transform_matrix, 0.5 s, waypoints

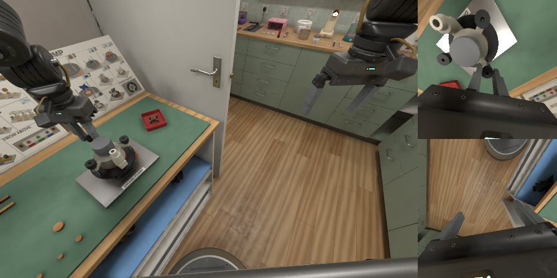R 425 -318 1125, 0 0 -100, 0 100 0, 110. L 475 338 1012, 0 0 -100, -2 100 0, 23. Camera 129 -5 1359, 67 -4 -74, -6 -100 0
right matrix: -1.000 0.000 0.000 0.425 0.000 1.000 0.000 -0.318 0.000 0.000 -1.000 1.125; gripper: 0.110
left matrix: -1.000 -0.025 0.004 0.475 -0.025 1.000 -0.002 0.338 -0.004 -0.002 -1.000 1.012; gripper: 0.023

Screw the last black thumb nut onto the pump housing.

left matrix: -1.000 -0.025 0.003 0.475 -0.025 1.000 -0.002 0.338 -0.003 -0.002 -1.000 1.003; gripper: 0.018
